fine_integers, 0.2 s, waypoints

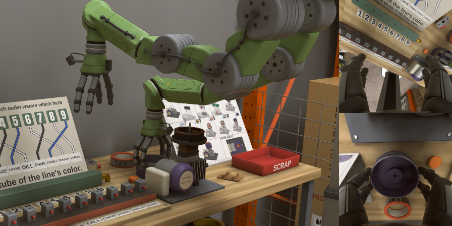R 600 -285 55, 0 0 -100, 34 94 0, 98, tips 19 -58 147, 18 56 147, -18 56 147, -18 -58 146. L 628 50 302, 0 0 -100, 14 -99 0, 126, tips 18 74 147, 18 -74 147, -18 -74 147, -18 74 147. Base. Camera -265 1408 635, 42 -88 -21, -90 -44 5
60036,-28497,5491,-5463,-30934,10,9818,1902,-5846,14741,1842,5572,14683,-1842,5597,14712,-1842,-5840,14611,62763,5017,30205,-31307,-2231,-49,12610,1842,7400,14657,1842,-7409,14653,-1842,-7409,14653,-1842,7407,14654,0,0,0

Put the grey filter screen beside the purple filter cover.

60007,-28493,5355,-5461,-30933,13,10095,1903,-6046,14741,1842,5772,14683,-1842,5797,14712,-1842,-6040,14611,62804,4999,30178,-31307,-2231,-44,12610,1842,7401,14657,1842,-7408,14653,-1842,-7409,14653,-1842,7408,14653,4,2,-1
